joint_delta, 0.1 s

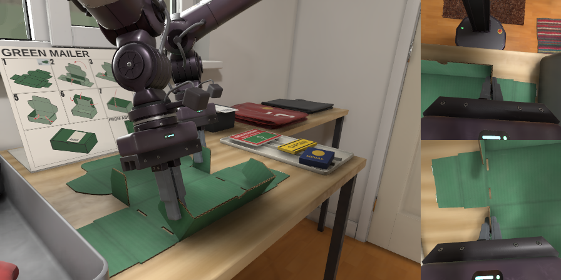R joints 75 -1 -125 35 -68 28 133, 524 -100 35, -26 0 -97, 1 100 -1, 2. L joints 69 25 -103 84 -77 1 149, 362 110 52, -36 0 -93, 1 100 0, 2. Torso joints 790. Base. Camera 78 354 276, 64 -70 -30, -73 -68 4

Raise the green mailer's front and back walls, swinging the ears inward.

R499500500498502502498498 L522430446371483631442498 B500500500
